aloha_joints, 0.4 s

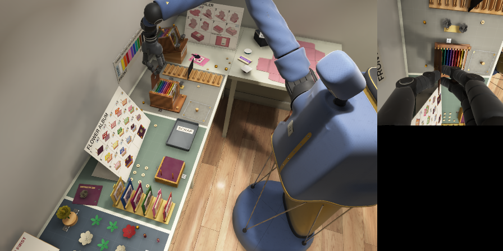R joints -35 137 25 92 -65 40 -35, 771 -510 225, -2 8 -100, -94 33 5, 0, tips 0 -9 175, 15 10 177, -15 10 177. Torso joints 547. Base. Camera 626 655 1204, -2 -62 -78, -100 3 1
[-0.615, 2.399, 0.441, 1.610, -1.139, 0.705, -0.607, 0.00, 0.000, -0.009, 0.175, 0.015, 0.010, 0.177, -0.015, 0.010, 0.177, 0.547, 0.000, 0.000, 0.000]

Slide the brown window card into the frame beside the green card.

[-0.624, 2.402, 0.436, 1.604, -1.137, 0.711, -0.619, 0.00, 0.000, 0.004, 0.169, 0.015, -0.002, 0.172, -0.015, -0.002, 0.172, 0.547, 0.000, 0.000, -0.001]
